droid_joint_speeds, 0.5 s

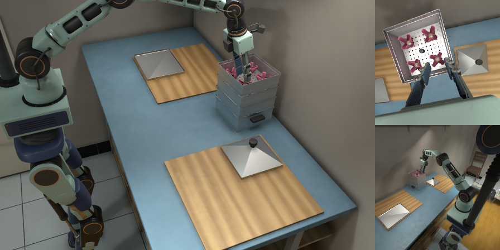R joints 6 53 -23 51 27 66 -31, 727 -168 1102, 25 3 -97, 8 -100 -2, 43. Torso joints 445. Base. Camera 118 -1148 1822, 28 71 -65, 93 -37 0

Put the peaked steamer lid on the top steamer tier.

[0.18, -0.13, -0.04, 0.05, 0.09, -0.01, -0.19, 0.69, 0.000, 0.000, 0.000, 0.000]
